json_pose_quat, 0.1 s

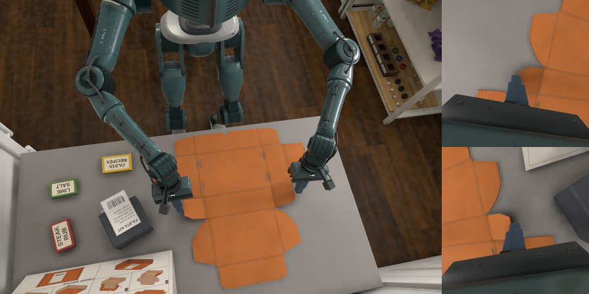R 645 -171 46, 35 13 -93, 3 -99 -13, 0. L 647 224 45, 34 -11 -93, -4 -99 10, 0. Base. Camera 850 -157 1035, -36 14 -92, 17 98 8
{"right": {"position": [0.645, -0.171, 0.046], "rotation": [0.066, -0.982, -0.002, -0.176], "gripper": 0.000}, "left": {"position": [0.647, 0.224, 0.045], "rotation": [0.053, 0.983, -0.010, 0.174], "gripper": 0.000}, "base": [0.000, 0.000, 0.000]}

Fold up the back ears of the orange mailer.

{"right": {"position": [0.646, -0.175, 0.024], "rotation": [0.111, -0.978, -0.010, -0.179]}, "left": {"position": [0.647, 0.228, 0.023], "rotation": [0.100, 0.979, -0.016, 0.175]}}
